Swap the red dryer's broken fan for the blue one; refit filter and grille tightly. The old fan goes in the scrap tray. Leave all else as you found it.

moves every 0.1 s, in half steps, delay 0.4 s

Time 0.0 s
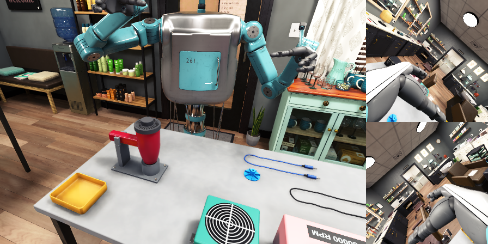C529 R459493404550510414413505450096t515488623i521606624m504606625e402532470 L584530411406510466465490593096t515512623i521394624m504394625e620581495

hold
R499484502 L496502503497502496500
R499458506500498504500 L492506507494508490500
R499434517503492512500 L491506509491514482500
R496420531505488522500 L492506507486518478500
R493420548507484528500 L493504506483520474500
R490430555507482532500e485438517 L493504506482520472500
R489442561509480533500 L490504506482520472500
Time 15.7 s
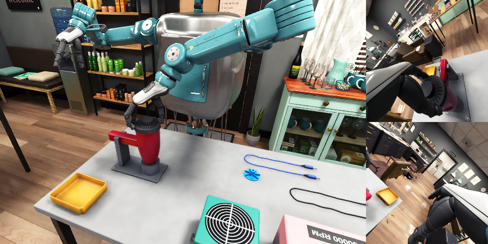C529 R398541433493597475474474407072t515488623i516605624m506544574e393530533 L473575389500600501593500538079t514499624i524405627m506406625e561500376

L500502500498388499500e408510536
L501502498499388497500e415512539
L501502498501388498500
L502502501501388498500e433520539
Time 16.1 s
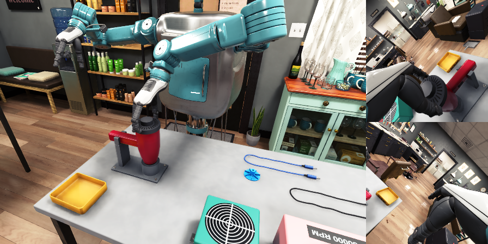C529 R398541433493597475473474407072t515488623i516605624m506544574e393529533 L473575388500600501542499591079t515499625i524404627m506405625e545503379

L502502501499392497500e444534533
L501502503499406497500
L502502501501428498500
L502502501500460500500
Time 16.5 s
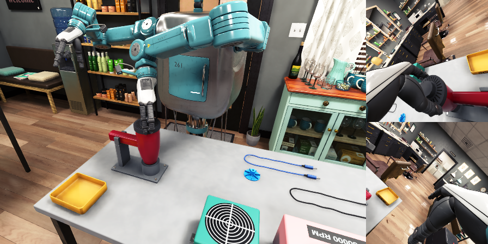C529 R398541433493597475473474407072t515488623i516605624m506544574e393529533 L473575388499600500464499593079t515498625i524404627m505405625e528506386

L502502501
hold
hold
Lt501482500i500503501m500510500
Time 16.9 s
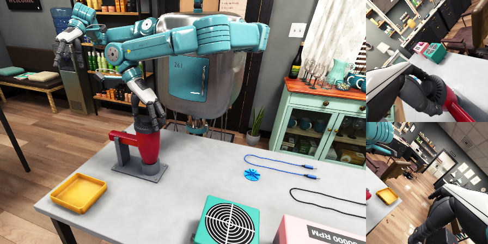C529 R398541433493597475473474407072t515488623i516605624m506544574e393530533 L473575388500600500414500551079t515498625i524404627m505405625e520512391

Lt500495500i500501500m500503500
L500500500501502498500t500501500i500499500m500499500
L500500500501504498500t500501500i500499500m500499500
L500498500500506500500t500501501i500498500m500498500
L500498500502510501500t500501501m500497500
L500498500502530501500t500507499i500497499m500492500e514500489
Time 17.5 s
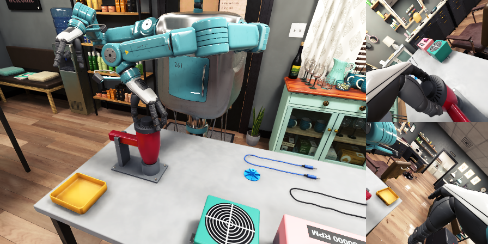C529 R398541433493597475473474407072t515488623i516605624m506544574e393530533 L473575388499600499411500546081t515499625i524404627m505404625e519513392

L500498500500556500500t500508498i500494498e519478487
L500498500500584500500i500492498m501495500e530454483
L500498500500602500500i500492498
L502500501500608500500i500493498
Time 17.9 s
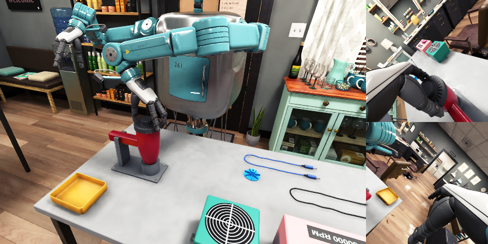C529 R398541433493597475473474407072t515488623i516605624m506544574e393530533 L473575388500600500415500552085t515502625i524404627m505402625e520512391

L503500499500608500500t500501500
L501500498500610500500i500499500
L500500500500610500500i500501500e587484466
L502500501500610500500
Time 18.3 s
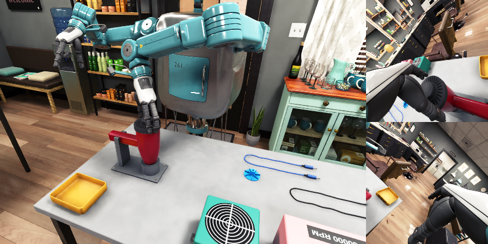C529 R398541433493597475474474407072t515488623i516605624m506544574e393529533 L473575389500600500461500592096t515510623i524397625m506396625e526506388

L500500500503610499500e594496474
L500502500503610499500
L500500500502606501500e573492490
L501502498500592500500
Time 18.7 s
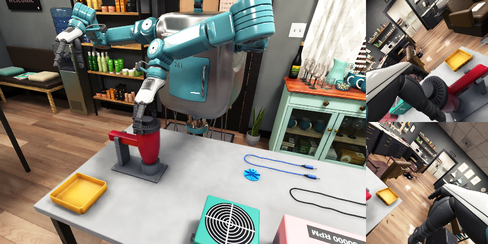C529 R398541433493597475474474407072t515488623i516605624m506544574e393529533 L473575388500600500539500592096t515511623i523396625m506396625e541502380

L499498497500576500500
L499500497502566501500
L499498497502562501500
L498500499500562500500e509540491
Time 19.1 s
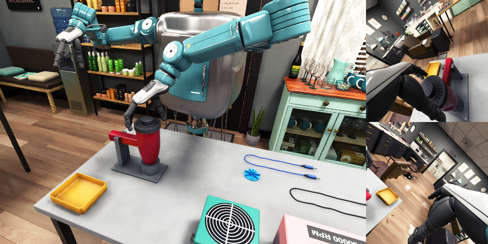C529 R398541433493597475474474407072t515488623i516605624m506544574e393529533 L473575389501600500592499539096t515511623i523396625m506396625e559501376

L498500499500562500500e511576485
L500502500500564500500e502594487
L500502500500580500500e480594495
L500502500500596500500
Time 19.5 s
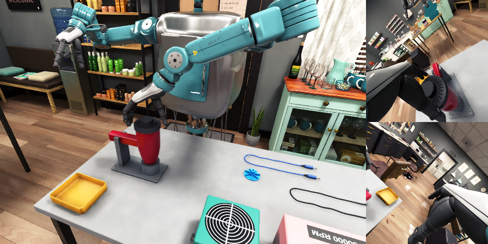C529 R398541433493597475473474407072t515488623i516605624m506544574e393529533 L473575388501600500600499492096t515511623i523396625m506396625e563499376

L500500500500608500500
L500500500499612502500
L499500502499612502500e394508527
L499500502500612500500e389490538
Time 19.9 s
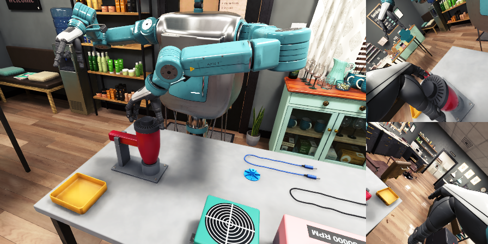C529 R398541433493597475474474407072t515488623i516605624m506544574e393529533 L473575388501600500582499443096t515511623i523396625m506396625e563516374

L500500500498612499500
L498502499496612498500e393486558
L498502499496610500500
L501500498496608500500
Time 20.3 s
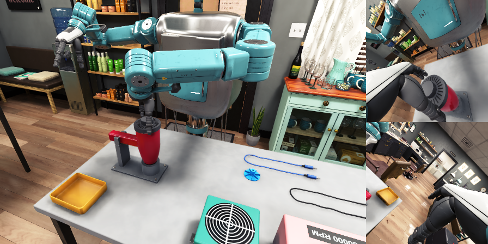C529 R398541433493597475473474407072t515488623i516605624m506544574e393529533 L473575389499600501518501402096t515511623i523396625m506395625e545523377

L501502498496596498500e446478543
L500502496496578498500
L500500496496548500500e482478514
hold
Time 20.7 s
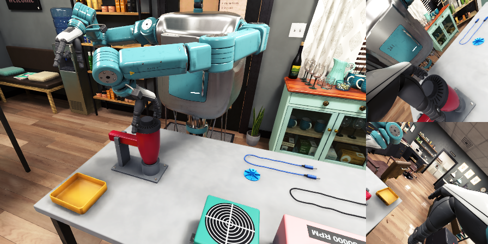C529 R398541433493597475473474407072t515488623i516605624m506544574e393529533 L473575389499600502442501418096t515511623i523396625m506395625e524521388

hold
hold
hold
Lt500492501i500508501m500505500
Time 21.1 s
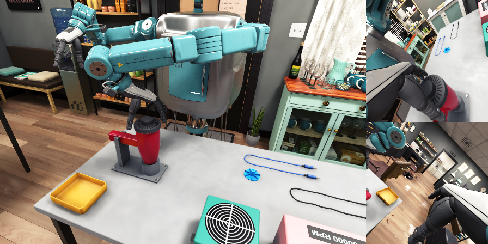C529 R398541433493597475473474407072t515488623i516605624m506544574e393530533 L473575389500600500412500453096t515511623i523396625m506395625e516518394

L500500500500498500500
L500500500500496500500m500505500
L500500500500496500500t500495500i500504500m500505500
L500500500500494500500t500496500i500504500m500505500
L500500500500490500500t500496500i500499500m500505500
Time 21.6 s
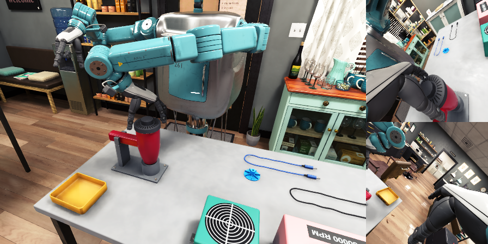C529 R398541433493597475473474407072t515488623i516605624m506544574e393529533 L473575388500600500412500453093t515507624i523401625m506398625e516517394

L500500500500468500500t500501500m500505500
L500500500500442500500t500495500i500503500m500502500
L501500498500416500500t500484501i500509501m500507500
L500500500500400500500t501473500i499514501m500512500
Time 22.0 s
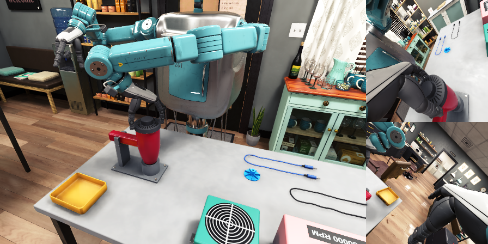C529 R398541433493597475473474407072t515488623i516605624m506544574e393529533 L473575389500600500414500450082t515501624i524405625m506404625e516517394

L500500500500392500500t502471499i499514501m500514499e579506445
L500500500500390500500i499515501m499515499
L500500500500390500500
L500500500502388501500
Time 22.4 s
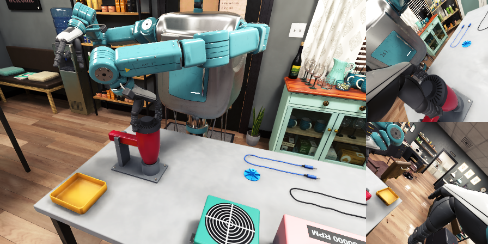C529 R398541433493597475474474407072t515488623i516605624m506544574e393529533 L473575388500600499445499416080t515500624i524405625m507405625e521519390

L500500500502388501500m500514499e608488467
L500500500502390501500
L500500500502398501500
L498500499500404500500e560452495
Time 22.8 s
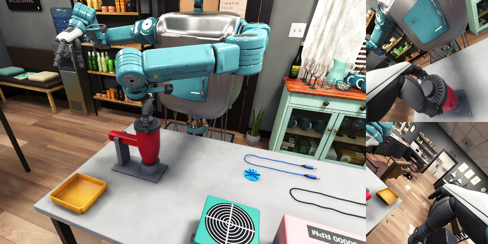C529 R398541433493597475474474407072t515488623i516605624m506544574e393529533 L473575388501600499521499402079t515499625i524405626m506406625e540520379

L498500499500412500500
L497500501501424503500e514430507
L499500502502432501500e505448509
Re500504496 L499502502502432501500e504488502
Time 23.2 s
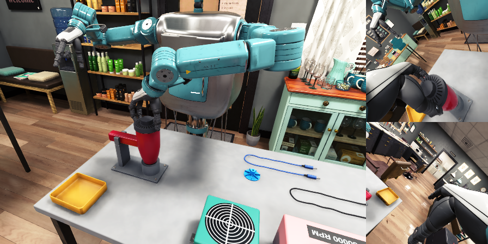C529 R398541433493597475474474407072t515488623i516605624m506544574e393529533 L473575388501600499583499444079t516499625i524405626m507405625e560516374

L499502502502424501500e507534494
L498500499500418500500e494548493
L496500498500408500500
L496500498499398502500
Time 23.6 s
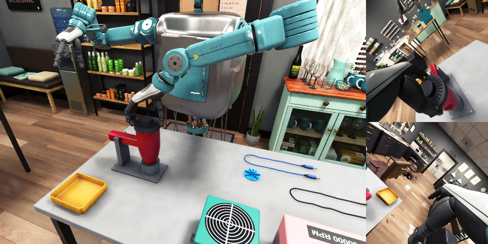C529 R398541433493597475474474407072t515488623i516605624m506544574e393530533 L473575389501600500600499494079t515499625i524406626m507406625e564504375

L496500498499390502500e420508511
L498500499500388500500
L498500499498388499500e396498528
L498500499498388499500
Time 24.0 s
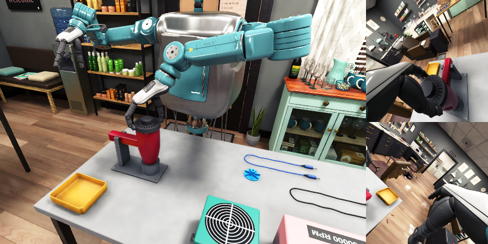C529 R398541433493597475473474407072t515488623i516605624m506544574e393530533 L473575389501600501585499552079t515499624i524406626m506406625e562510374

L499500497498388499500e403500541
L500500500499388497500e412486545
L500500500499386497500t504471499e418466552
L500500500499386497500e430480549
